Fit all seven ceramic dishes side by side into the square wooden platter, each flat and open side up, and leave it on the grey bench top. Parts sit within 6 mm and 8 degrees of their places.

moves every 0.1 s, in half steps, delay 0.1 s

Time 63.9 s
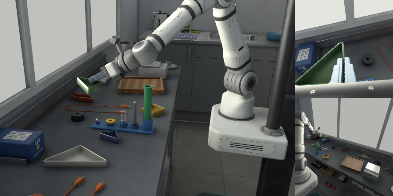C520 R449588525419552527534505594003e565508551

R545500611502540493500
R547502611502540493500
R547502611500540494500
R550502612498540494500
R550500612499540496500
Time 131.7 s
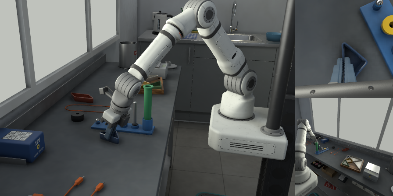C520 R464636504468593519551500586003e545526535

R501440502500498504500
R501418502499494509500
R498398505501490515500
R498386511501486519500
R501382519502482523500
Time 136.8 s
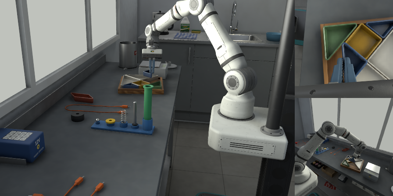C520 R505621665500593462400500501003e559523624

hold
R500498500
hold
hold
hold
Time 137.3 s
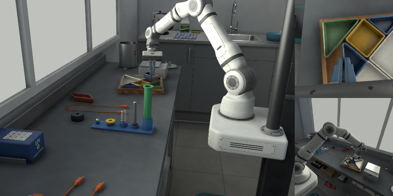C520 R506622666499593462400499500003e559524625

R497502499
R493506498
R493508498
R496506500500498500500
R500510500
R500518500
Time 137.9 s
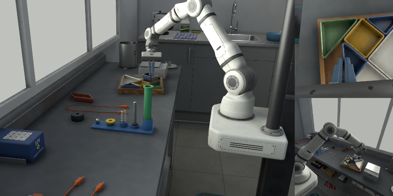C520 R504624666500593463400499499003e558525625

R499524498
R500524500
R500522500
R500520500
R496516500
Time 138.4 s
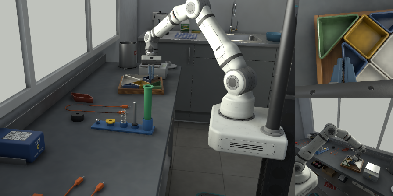C520 R504629666500593462400499499003e556527627

R492514501
R494510500
R498506501
R500504500
hold
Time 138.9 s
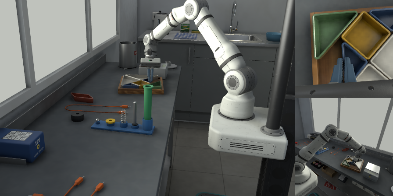C520 R503632666500593462400499499003e555528628

hold
R500504500502500499518
hold
hold
hold
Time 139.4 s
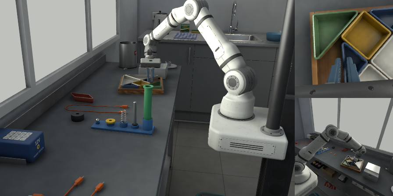C520 R503633666500593462400500499020e555528628

hold
hold
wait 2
R499480498500502500500
R493460494498506501500
R471448479496514501500
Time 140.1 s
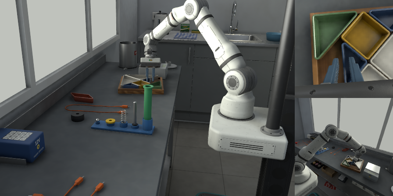C520 R503629665499593462400500501021e556527627

R450456463492522503500
R436468453491528503500
R436480453491534503500
R442488458490538502500
R445492461488538502500
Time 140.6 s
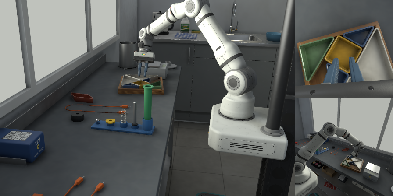C520 R489621655487590458403499526021e554524622

R448494464489538504500
R449494466491538505500
R451496465492538503500
R452496467492538503500
R452498469494536502500
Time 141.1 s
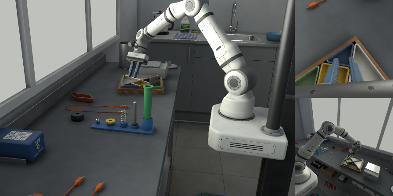C520 R476620646471586458417500556021e553523617

R453498470494538502500
R453498470496538501500
R454498472496538501500
R455498472498538501500
R456500474498538501500
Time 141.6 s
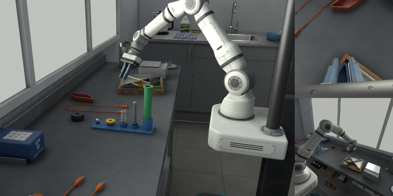C520 R464620639458584467440502580021e552520611

R456500474501538502500
R456500474503538501500
R456500474503538501500
R456500474504538500500
R454500474505538502500
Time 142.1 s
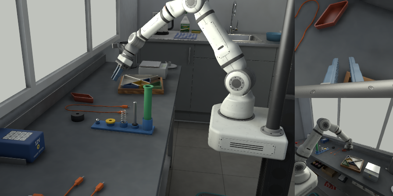C520 R453621632449585484470500595021e550518603

R454500472506538504500
R454502472505538509500
R452502473504536511500
R450502469505534513500
R448502468504532516500
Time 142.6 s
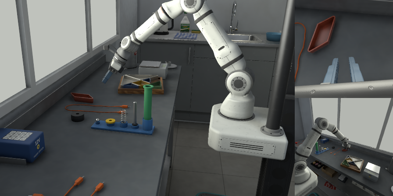C520 R441621625442581505502495600021e546518595

R446504464501528521500
R446504464499524522500
R450508467499520520500
R455506472498516518500
R466508476497512514500
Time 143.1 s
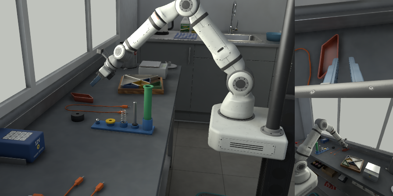C520 R428623617431570518522497597021e539522589

R475504484498506511500
R486502490498502507500
hold
hold
hold
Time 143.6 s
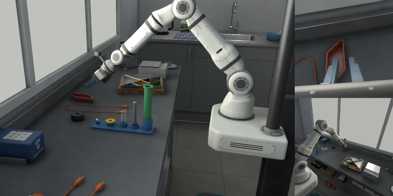C520 R425623614428567519525500597021e537524588

hold
R491510503
R477522506
R463536509
R459542511
R465542509
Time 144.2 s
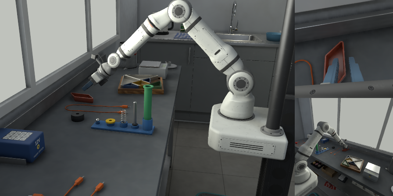C520 R419630616428567519525500597021e530530590

R475536507
R484526504
R492516503
hold
hold
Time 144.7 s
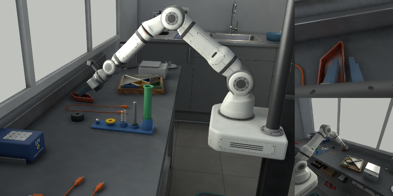C520 R415636617428567519525500597021e526535591

R500498500
hold
hold
R500498500500500500479
hold
hold
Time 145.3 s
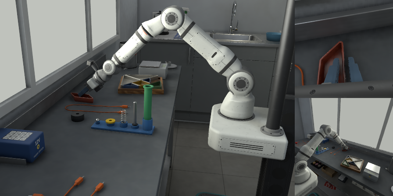C520 R415636617428567519525500597009e526535591

hold
hold
hold
R502490499
R502474499
R510452505499502503500
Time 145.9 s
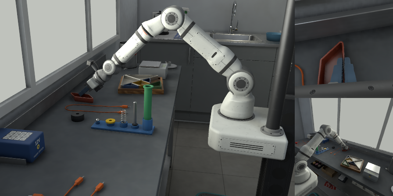C520 R415635617428567519525500597003e527534591

R526434514498508505500
R549430529496516506500
R573442543496524506500
R590462554495532504500
R595476557497536503500
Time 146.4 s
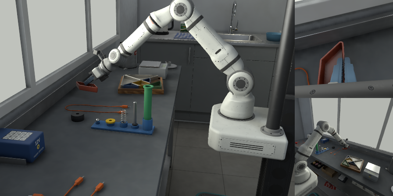C520 R426620624428564526537504593003e539522591

R594486557501538502500
R590494554503540501500
R585500552502540499500
R583500551502540499500
R582500549501540497500
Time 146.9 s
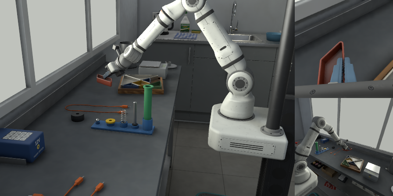C520 R448618637440563548565504576003e549515590

R584502548501542497500
R583502546499542498500
R583502546499540496500
R583502546499540496500
R586502547499540496500
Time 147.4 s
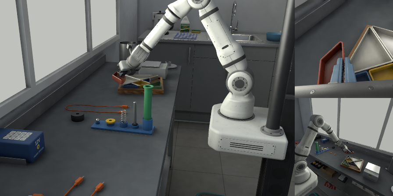C520 R469618649461565566587502549003e554512590

R589502550499540498500
R593502551499540498500
R598504553499540498500
R603506554497538499500
R600508551497532499500
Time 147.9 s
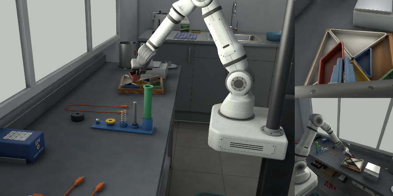C520 R492619662487566574599501517003e558511594

R587508545497524499500
R568510535499516498500
R548508525499510498500
R529504515
hold
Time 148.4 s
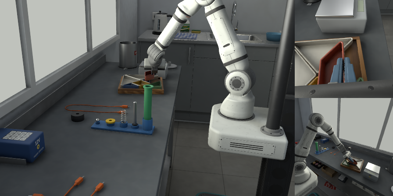C520 R510621671500567574600500500003e562510597

hold
hold
R512502510
R525504523
R531504525
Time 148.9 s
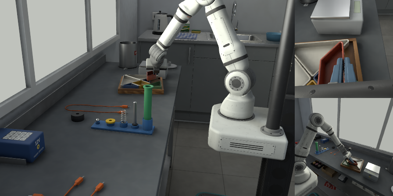C520 R513621674500567574600500501003e563510599

R525502521
R517502513
R512502510
R509500507499502498500
R506502504
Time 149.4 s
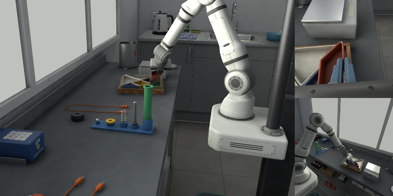C520 R518622677500567574600499500003e565509600

R503508501500500500500
R500518500
R500522500
R500524500
R502522499
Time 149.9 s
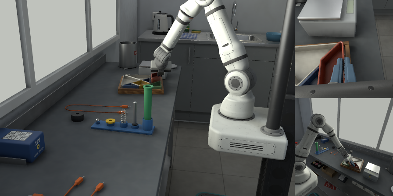C520 R518626678500567574600499500003e562511602

R501522497
R502518499
R501514502
R501508502
R501506502
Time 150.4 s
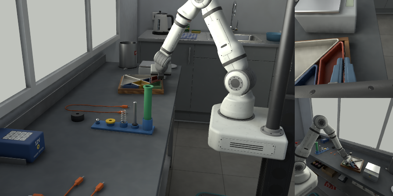C520 R518631678500567574600499500003e559513604

hold
hold
hold
R500500500500500500518
hold
hold
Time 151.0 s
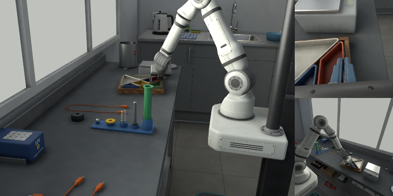C520 R518631678500567574600499500009e559513605

hold
hold
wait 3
R502482499
R501460497
R506432493
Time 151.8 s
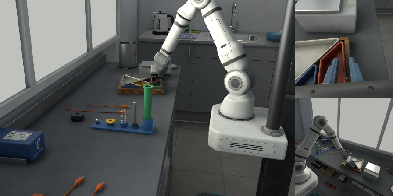C520 R518629678500567574600499500021e561512603

R512418487
R525414469
R538418454
R550430439
R556442432
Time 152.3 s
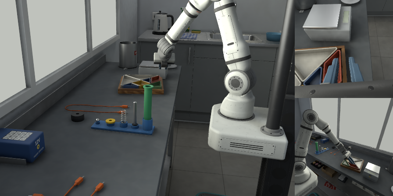C520 R524609671500567574600500500021e580502589

R553456436
R546462445
R534474460
R522482473
R512492487
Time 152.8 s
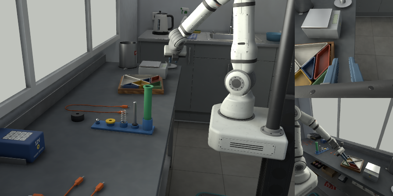C520 R535600658500567574600500500021e595499578

hold
hold
hold
hold
hold
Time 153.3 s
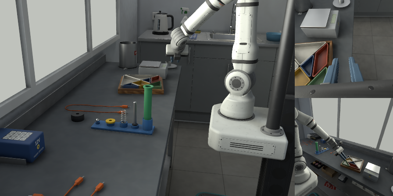C520 R536599656500567574600499500021e597499576

hold
hold
hold
hold
hold
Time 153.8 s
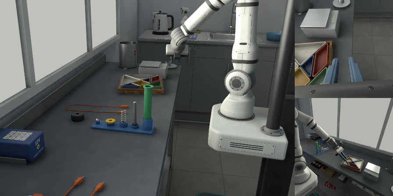C520 R536599656500567574600499500021e597499576

hold
hold
hold
hold
hold
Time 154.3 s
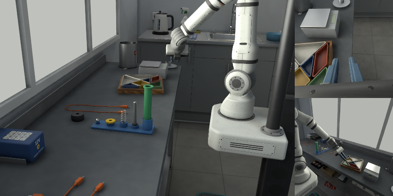C520 R536599656500567574600499500021e597499576

done
